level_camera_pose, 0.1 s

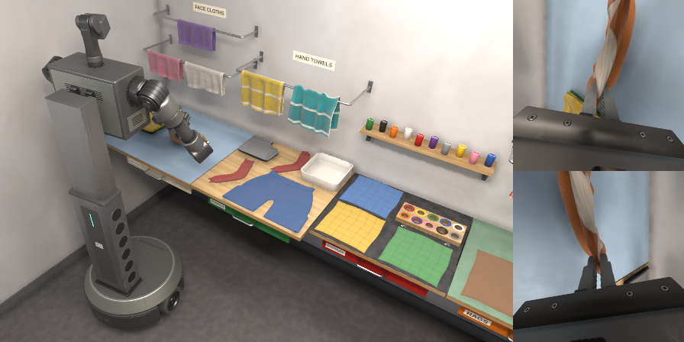R -355 1178 1953, 21 83 52, 43 -56 71, 8. L -468 1176 2021, 29 83 47, -43 55 -71, 8. Base. Camera 2112, 2 60 80, 100 -3 0
R411794738521583552543444571008 L383794755529583547457555429008 B500500500

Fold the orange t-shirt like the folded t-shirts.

R411789742525581553545442568007 L383789761532581548455558432007
